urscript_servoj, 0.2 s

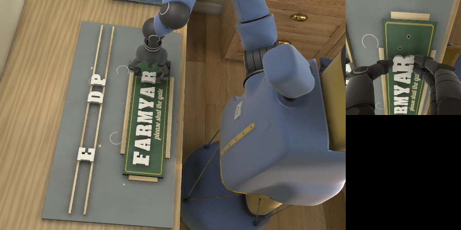R joints 147 39 -120 137 -65 36 5, 493 -176 67, -2 -1 -100, -100 1 1, 48, tips 0 -36 176, 15 35 178, -15 35 178. Torso joints 359. Base. Camera 525 627 1268, -10 -47 -88, -99 -5 13
servoj([2.5693, 0.6870, -2.0958, 2.3976, -1.1432, 0.6316, 0.0806])
rq_move(174)
set_thumb([0.000, -0.036, 0.176])
set_index([0.015, 0.035, 0.178])
set_middle([-0.015, 0.035, 0.178])
set_torso([0.359])
set_base([0.000, 0.000, 0.0000])

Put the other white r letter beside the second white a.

servoj([2.5642, 0.6895, -2.0981, 2.3991, -1.1362, 0.6278, 0.0829])
rq_move(199)
set_thumb([0.000, -0.027, 0.174])
set_index([0.015, 0.028, 0.176])
set_middle([-0.015, 0.028, 0.176])
set_base([0.000, 0.000, 0.0002])
